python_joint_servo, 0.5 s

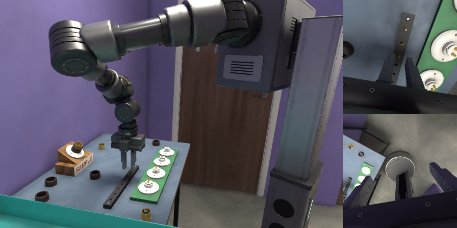R joints 150 25 -138 117 -52 40 -172, 453 -239 485, 0 0 -100, -26 -97 0, 110. L joints 71 55 -114 117 -58 -26 87, 350 357 54, 0 0 -100, -86 -52 0, 22. Torso joints 860. Camera -242 795 453, 65 -72 -26, -74 -68 4
right.servo_j([2.623, 0.433, -2.405, 2.038, -0.913, 0.705, -3.009])
right.gripper.move(0.110)
left.servo_j([1.239, 0.965, -1.982, 2.039, -1.016, -0.459, 1.524])
left.gripper.move(0.022)
torso.move(0.860)

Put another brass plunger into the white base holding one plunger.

left.servo_j([1.205, 0.948, -1.982, 1.996, -0.983, -0.469, 1.493])
